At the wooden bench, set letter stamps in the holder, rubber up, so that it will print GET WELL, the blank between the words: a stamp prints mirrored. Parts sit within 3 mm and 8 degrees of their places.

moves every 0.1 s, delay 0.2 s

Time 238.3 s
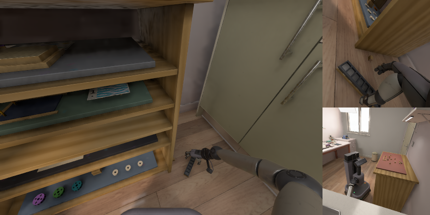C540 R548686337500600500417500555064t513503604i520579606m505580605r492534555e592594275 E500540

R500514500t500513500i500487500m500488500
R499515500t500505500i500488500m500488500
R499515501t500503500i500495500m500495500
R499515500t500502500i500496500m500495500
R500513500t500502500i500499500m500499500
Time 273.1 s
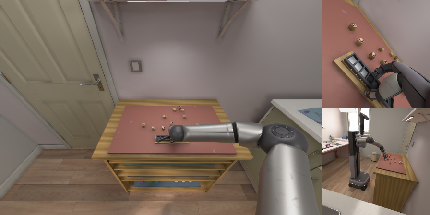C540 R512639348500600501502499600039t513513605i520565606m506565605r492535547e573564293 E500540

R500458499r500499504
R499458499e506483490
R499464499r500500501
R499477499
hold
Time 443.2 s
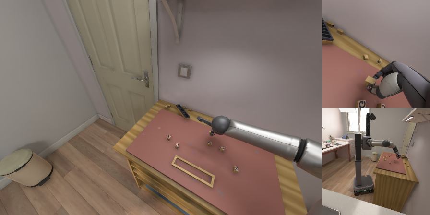C540 R567628346494599508577500563005t513526604i513551605m506538554r491535549e595563269 E500540

R474505465477501481500e468490533
R476510468479501483500
R478514472481500485500
R482515477485500488500e469496525
R487514482488500491500e472496520
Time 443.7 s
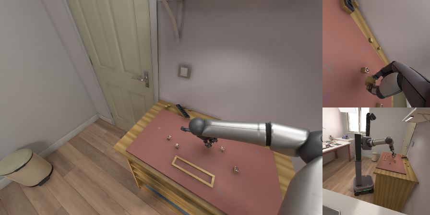C540 R557629329521594474578500563005t513526604i513551605m506538554r491535549e583556282 E500540

R491510488493500494500
hold
hold
hold
hold
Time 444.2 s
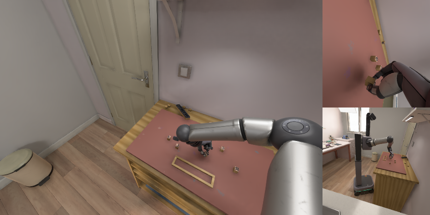C540 R552634322533585459578500563005t513526604i513551605m506538554r491535549e573555290 E500540

R499503499499500499500
R500506499
R500508499499501499500
R500508499499501499500
R499507499
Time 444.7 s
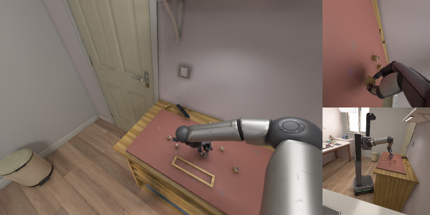C540 R552636322534584458578500563005t513526604i513551605m506538554r491535549e572556291 E500540

R499507499
R498505501
R497503502
R496502503
R496502503
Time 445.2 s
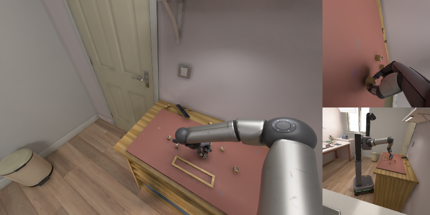C540 R552639322534584457578500562005t513526604i513550605m506538554r491535549e571558292 E500540

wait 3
Rt501505499i501495499
Rt500502500i500498500
Rt500499500i500501500
Rt500498500i500502500
Rt500497500i500503500
Rt500496500i500504500
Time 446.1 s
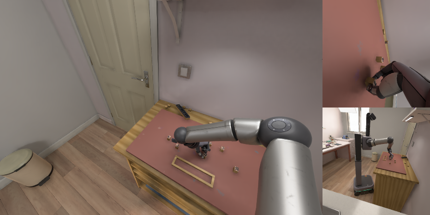C540 R551639323534584457578500562007t512525604i513551605m506538554r491535549e570558293 E500540

R499495499t501488500i500513500m500500502r500499503
R499490499t501486500i500515500m500499506r500499504
R499484499m499499506r500499505
R500479500t500494500m499499505r500500504
R502476504502501501500e501481491
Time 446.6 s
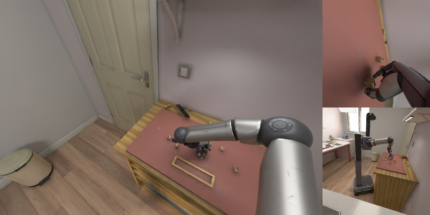C540 R551639323534584457578500562023t513515604i513563606m506537556r492534551e570558292 E500540

R506475511504503503500m500500502e504481489
R513478522509507507500
R520483533514511510500
R528489545519515512500
R532494553523517513500e518509491
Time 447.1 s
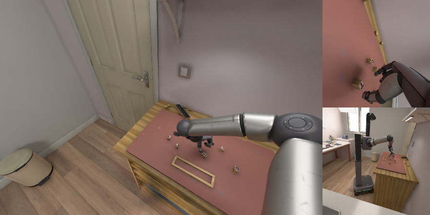C540 R553630326530587460580500560031t513509604i513569605m505536562r491534555e572551289 E500540

R535496558527519513500e516514494
R537499561529520513500e512516498
R537503562530520511500e506518503
R536509560530520509500
R533515556529519507500
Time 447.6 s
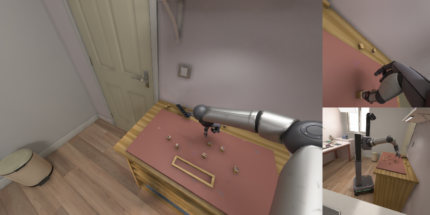C540 R566627349505599487593500538031t513509604i513569605m505537562r491534555e578554285 E500540

R529519549527517505500
R522519539522513503500
R515516528516509502500
R508510517510505501500
hold
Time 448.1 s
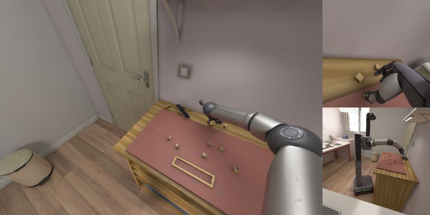C540 R579633373497597526599500512031t513509604i513569605m505537562r491534555e576563290 E500540

R500501502
hold
hold
R499507501t500509500i500492500
R499514502t500513500i500488500
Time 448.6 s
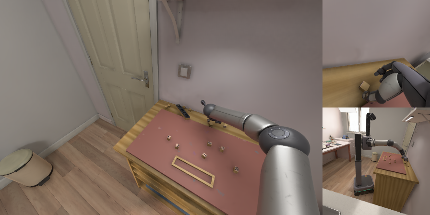C540 R582636377497594534600500508031t513509604i513569605m505537562r491534555e575566292 E500540

R498519504t500512500i500488500
R498519504t500502500i500498500
R498516503t500504499i500494499m500500499r500500499
R499512502t500501500i500496500m500500501r500500501e497512504
Rt500504500m500500501
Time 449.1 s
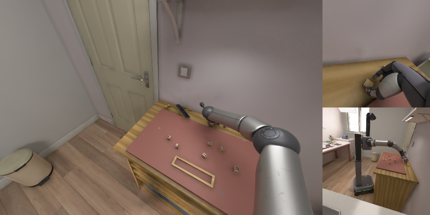C540 R582642379497594534600500508014t513520605i513558606m505537562r491534555e572570294 E500540

Rt500503500m500500501r500500501
Rt500503499i500496499m500500499r500500499
R499499499t501507499i501492498m500500497r500500497
hold
Rm500500497
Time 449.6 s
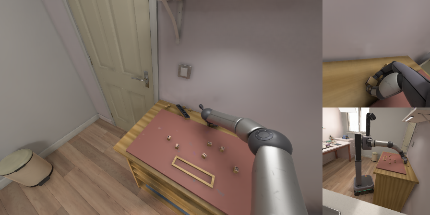C540 R581645379497594534600500508009t513523604i513553605m505536562r491534555e572572295 E500540

Rm500500497r500500498
Rt500504499i500496499r500500498
R499497500t500503499i500497499m500500498r500500498
R499493500t500502499i500498499
R499486499i500499500m500500501
R499480499t500502500r500500501
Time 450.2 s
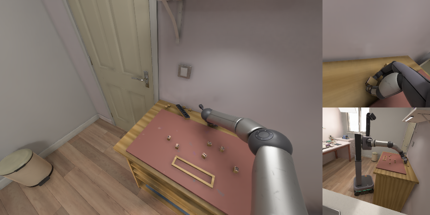C540 R581645379497594534600500508009t513524605i513553605m505537558r492534551e572572295 E500540

R499476498t500506499i501495499
R499473499i501493498m500500499r500501500
R495473497500498499500t500504499i501494499
R489475494500495500500t500503499i500496499
R483480490500490500500t500502499i500497499
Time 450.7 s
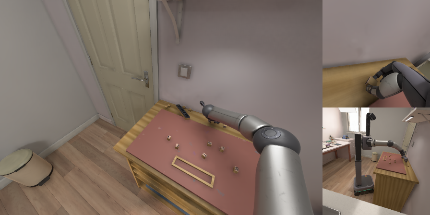C540 R581638379497594534600500508008t513524604i513553605m505537558r492534552e573568293 E500540

R477486486500486500500m500500501r500499501e516487485
R471492482500482500500t500502500i500498500m500500502e517489484
R466496479500480500500t500504500i500497500r500499502e517492484
R462498477500477500500t500506499i501495499r500500501
R459499476500475500500t500505499m500500499r500500499
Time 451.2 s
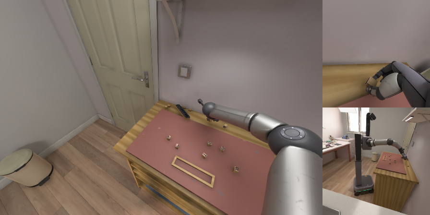C540 R574630376492594534597500523009t513523604i513553605m505536558r492534552e578562289 E500540

R457499475500474500500t500504499
R456499475500474500500t500503499i500496499r500500499
R456499475499474500500i500497499m500500501r500500501
R456499475499474500500t500503500
R458502476499474500500i500498500m500500502
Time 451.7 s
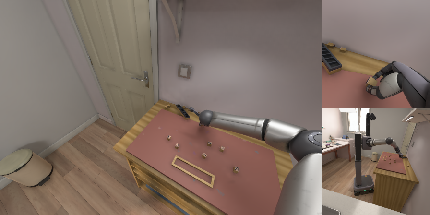C540 R557630366481594529583499555009t512523604i513552606m506536558r492534551e584558282 E500540

R460506477500475500500r500500501
R463512479500478501500t500503499r500500501e505507498
R467517482500481501500t500502499m500500501
R473519485500484500500r500500501
R480517489500488500500
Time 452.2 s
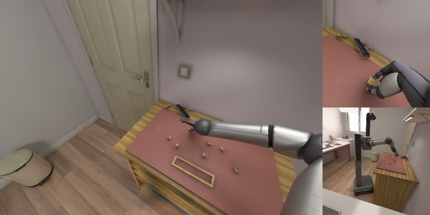C540 R540632356473594520558500581009t512524605i513553606m506536560r492534553e586558280 E500540

R486513492500492500500
hold
hold
hold
Rm500500501
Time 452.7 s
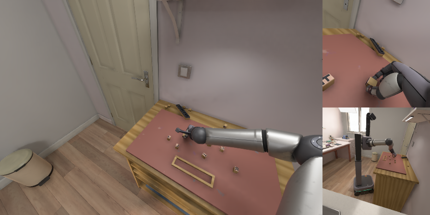C540 R532638351470594515544500590009t512523604i513553606m506536560r492534554e586561281 E500540

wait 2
R499502499
R499504499
R499505500
R499504500
hold
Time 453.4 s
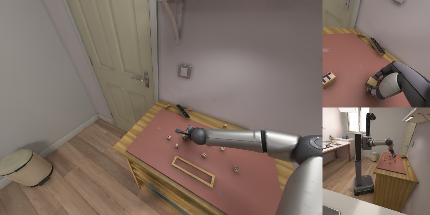C540 R531639351469594515543500590009t512523604i513553606m506536561r492534554e586562281 E500540

hold
hold
Rt500501500i500498499
Ri500499500
Rt500499500i500501500
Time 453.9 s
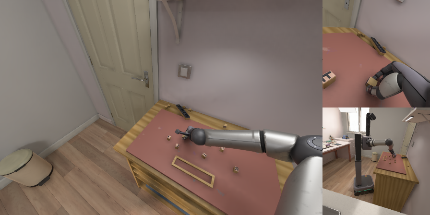C540 R531640351469594515543500590009t512523604i513553606m506536561r492534554e585562282 E500540

Rt500498500i500503500
R499499500498500496500t500496500i500504500
R498499500495500490500t500495500i499505500
R496498501492500483500t501491500i500511500r500500501
R494498501489500477500t500495500i500509499m500500501
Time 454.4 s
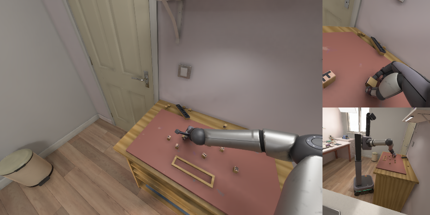C540 R531640352471595514544500590014t512520605i513556606m506536561r492534554e585562282 E500540

R493497502487500471500t500497500i500506499
R492498503485500468500r500500501
R492498503484500466500
R492499502484500466500e441500525
R493499501485499468500i500499500
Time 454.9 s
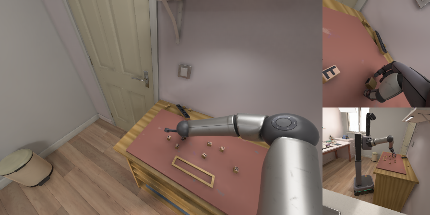C540 R531640352508600496544500590024t512514605i512565605m506536562r492534555e569554292 E500540

R493499501486499471500
R495499501489500477500
R496499500492500482500
R497500499495500489500
hold
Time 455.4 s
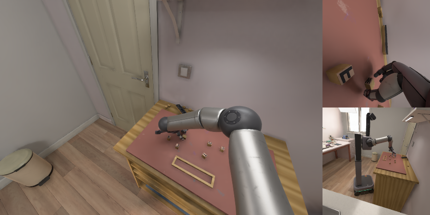C540 R530640352547585477543500590024t512514605i512564605m506536562r492534555e547556300 E500540

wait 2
R500499500
hold
Rt500509500i500492500
R500501499t500503500i500498500
R500502499t501508499i501493499m500500498r500500498
